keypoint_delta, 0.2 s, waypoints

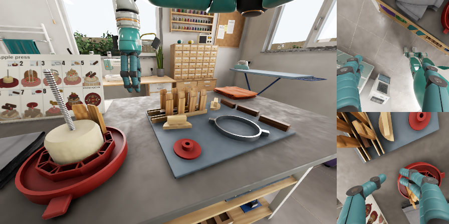R -105 80 359, -1 100 -1, 0 -1 -100, 29, tips 0 -24 145, 12 23 146, -12 23 146. L -402 -109 -232, 0 100 0, 74 0 67, 126, tips 0 75 145, 12 -74 147, -12 -74 147. Base. Head -42 26. Camera 1071, 0 44 90, 100 0 0

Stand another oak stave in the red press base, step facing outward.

R550500526490498512510502504t500500500i500500500m500500500 L499500500501498500501500500 B500500500 E505499
